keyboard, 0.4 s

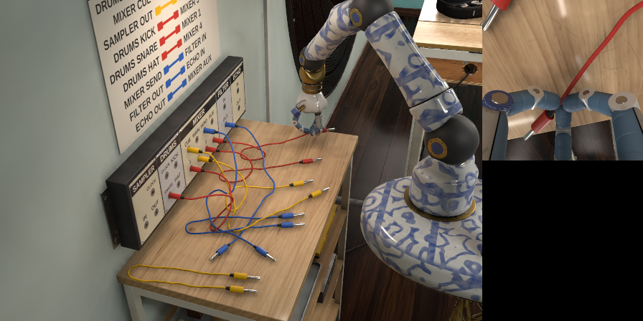R 173 864 1418, 0 100 0, -39 0 92, 1, tips 0 -12 133, 7 5 133, -4 3 134. Base. Camera 896, -3 56 83, 100 5 0

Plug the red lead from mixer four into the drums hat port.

> a17 r57 s7 q9 x1
